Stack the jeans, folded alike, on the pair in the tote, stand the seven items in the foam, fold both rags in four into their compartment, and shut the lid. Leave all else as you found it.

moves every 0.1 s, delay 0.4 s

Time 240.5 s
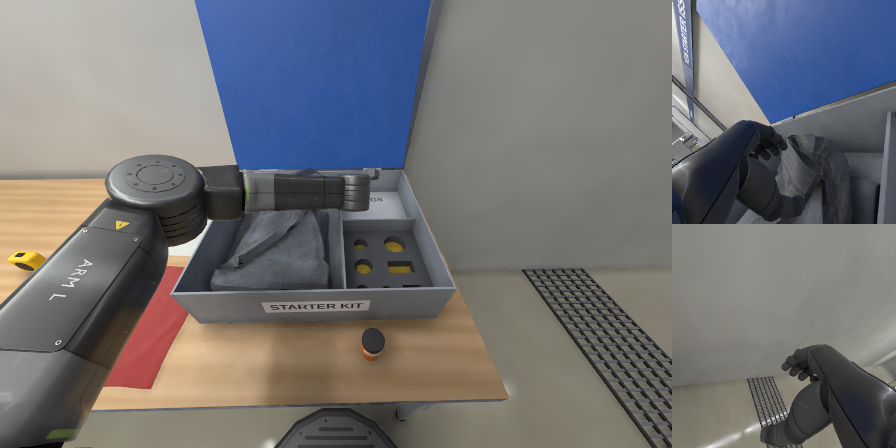C545 R634548316520595524562469572078t515500624i521593626m504593625r487593622l473592608e639550226 L481597376465587535561549438064t515493624i521414625m504414625r487414622l472411609e443546309 E500538

L498504500
hold
L499499499
hold
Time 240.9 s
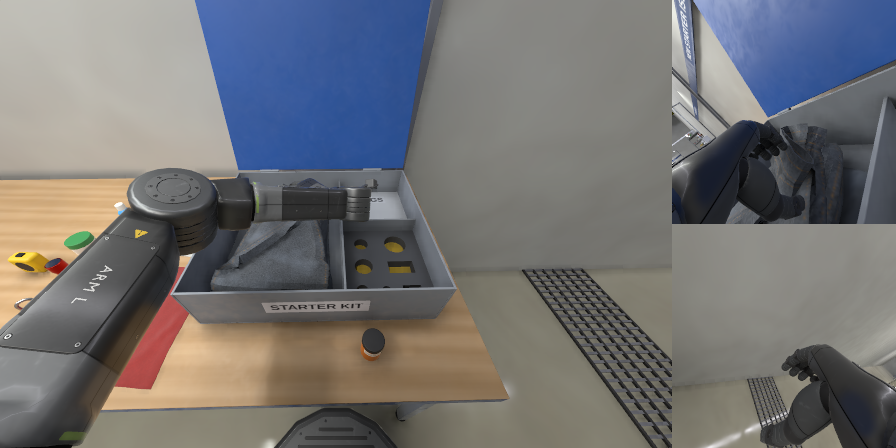C545 R633547316520595524562469572078t515500624i521593626m504593625r487593622l473592608e639550226 L480603377464587535562550439064t515493624i521414625m504414625r487414622l472411609e446551309 E500538

hold
L497499501
L495500503
L494500504501499500500
L494500504
L494500504
L494500504
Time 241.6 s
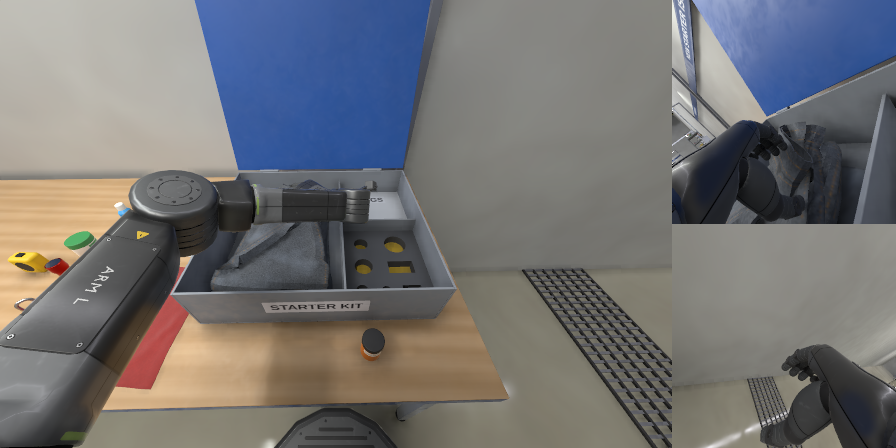C545 R634547316520595524562469572078t515500624i521593626m504593625r487593622l473592608e639550226 L480604377464587535562550439064t515493624i521414625m504414625r487414622l472411609e446552309 E500538

L494500504
L495500503
L496500502
hold
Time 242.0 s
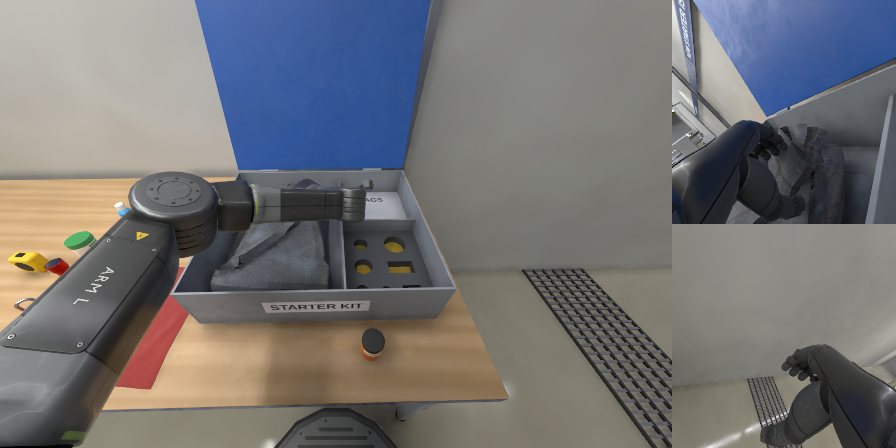C545 R634547316520595524562469572078t515500624i521593626m504593625r487593622l473592608e639550226 L478605379464586535563550440064t515493624i521414625m504414625r487414622l472411609e445553309 E500538

hold
hold
Lt500493500i500505500m500505500r500505500l500506500
L499499499
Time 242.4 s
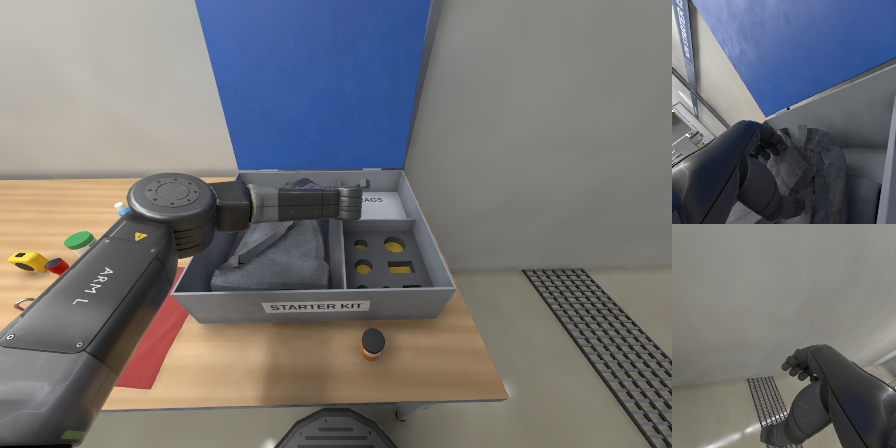C545 R634547316520595524562469572078t515500624i521593626m504593625r487593622l473592608e639550226 L476605381464586535562550440064t515493624i521414625m504414625r487414622l472411609e444553309 E500538

Li500505500m500505500r500505500l500505500
Lt500495500i500505500m500505500r500505500l500505500
Li500505500m500505500r500505500l500506500
Lt500496500i500505500m500505500r500505500
Lt500496500i500505500m500505500r500505500l500505500
Lt500496500i500505500m500505500r500505500l500506500
